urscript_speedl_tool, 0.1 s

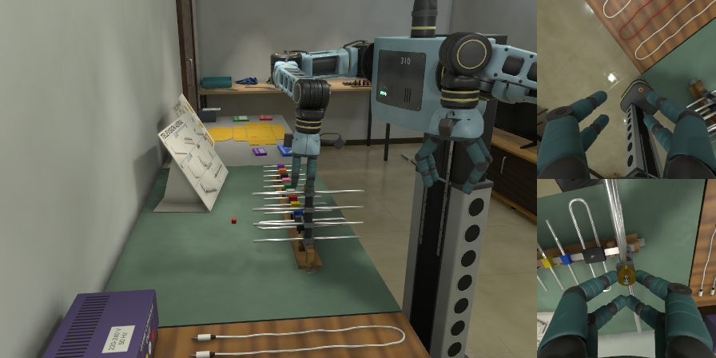R 77 366 1014, -9 100 0, -7 0 -100, 17, tips 18 -16 130, 19 17 131, -19 5 127, -19 -6 127. L 323 266 747, 2 100 0, -82 1 57, 50, tips 19 33 131, 19 -33 131, -19 -33 131, -19 33 131. Base. Camera 579, 0 33 94, 100 1 0

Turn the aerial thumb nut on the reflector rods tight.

speedl(in_tool([0.004, -0.025, 0.001, 0.11, -0.01, 1.26]), a=5) # right
rq_move(250) # right
set_thumb([0.000, 0.000, 0.000]) # right
set_index([0.000, -0.011, -0.004]) # right
set_middle([0.000, -0.011, -0.002]) # right
set_ring([0.000, 0.000, 0.000]) # right
speedl(in_tool([0.000, 0.000, 0.000, 0.00, 0.00, 0.00]), a=5) # left
rq_move(141) # left
set_thumb([0.000, 0.000, 0.000]) # left
set_index([0.000, 0.000, 0.000]) # left
set_middle([0.000, 0.000, 0.000]) # left
set_ring([0.000, 0.000, 0.000]) # left
set_base([0.000, 0.000, 0.00])
